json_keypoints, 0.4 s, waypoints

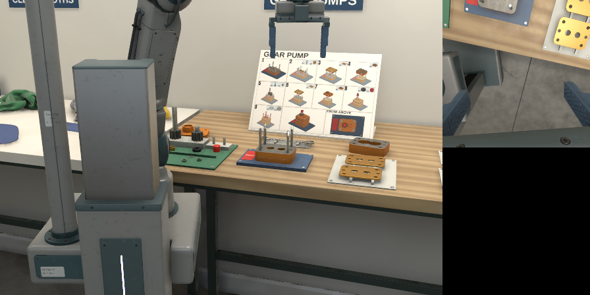R 178 -374 329, 0 0 -100, 0 -100 0, 110. Camera -1068 -212 492, 95 2 -31, 2 -100 -1
{"arm": {"points": [177.4, -373.4, 449.0, 177.7, -308.7, 328.8, 177.6, -438.7, 329.2]}}

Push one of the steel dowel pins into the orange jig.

{"arm": {"points": [197.2, -358.1, 429.0, 197.4, -310.2, 308.9, 197.4, -406.5, 309.1]}}
